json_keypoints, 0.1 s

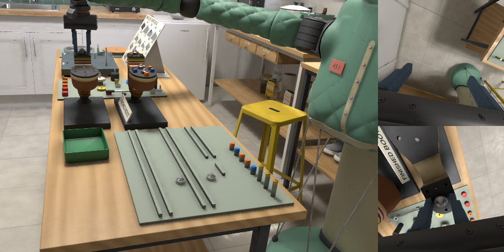R 872 -570 1022, 0 0 -100, 95 -31 0, 33. L 564 562 1156, 0 0 -100, 0 -100 0, 110. Base. Camera 1142 788 1306, -44 -81 -39, -89 45 7
{"right": {"points": [872.1, -570.2, 1142.3, 846.6, -561.9, 1022.3, 897.3, -578.5, 1022.2]}, "left": {"points": [564.0, 562.0, 1276.2, 563.7, 496.9, 1156.3, 563.8, 626.9, 1156.1]}, "base": [0.0, 0.0, 0.000]}

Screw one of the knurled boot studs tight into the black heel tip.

{"right": {"points": [871.5, -570.6, 1142.9, 845.8, -574.8, 1022.7, 898.4, -565.6, 1023.0]}, "left": {"points": [564.1, 562.0, 1276.8, 563.8, 496.9, 1156.8, 563.9, 626.9, 1156.8]}, "base": [0.0, 0.1, 0.000]}
